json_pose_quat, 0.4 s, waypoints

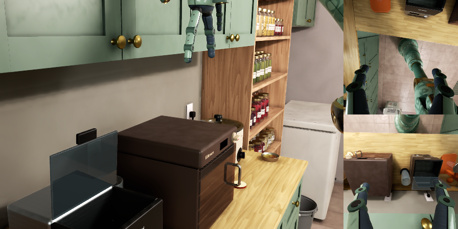R 393 -146 646, 6 0 -100, 1 100 0, 83, tips 0 -50 96, 0 49 97. L 302 192 606, 0 0 -100, 0 -100 0, 83, tips 0 50 96, 0 -49 97. Camera 134 665 638, 40 -89 -24, -91 -41 1
{"right": {"position": [0.393, -0.146, 0.646], "rotation": [0.030, 0.003, 1.000, -0.002], "gripper": 0.083, "thumb": [0.000, -0.050, 0.096], "index": [0.000, 0.049, 0.097]}, "left": {"position": [0.302, 0.192, 0.606], "rotation": [0.000, 1.000, 0.001, -0.001], "gripper": 0.083, "thumb": [0.000, 0.050, 0.096], "index": [0.000, -0.049, 0.097]}}

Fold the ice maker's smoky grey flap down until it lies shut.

{"right": {"position": [0.477, -0.099, 0.555], "rotation": [0.243, 0.022, 0.970, -0.012]}, "left": {"position": [0.303, 0.192, 0.606], "rotation": [0.000, 1.000, 0.001, 0.000]}}
